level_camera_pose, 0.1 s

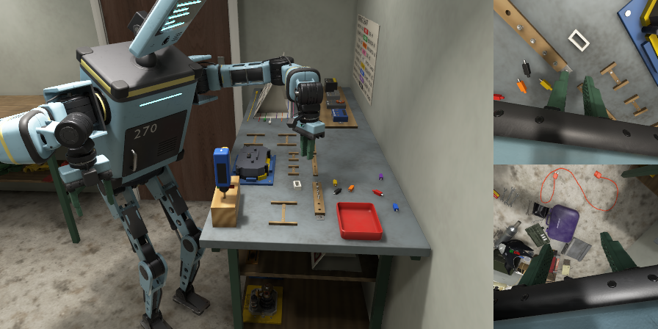R -417 506 816, 1 100 0, 79 0 61, 70. L 180 534 1135, -2 100 -2, -50 1 87, 22. Base. Camera 650, -2 44 90, 100 4 0
R396626454501600500579500561070 L545633534498600498450501587022 B500500500

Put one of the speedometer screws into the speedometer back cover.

L550635530499600499480501598022
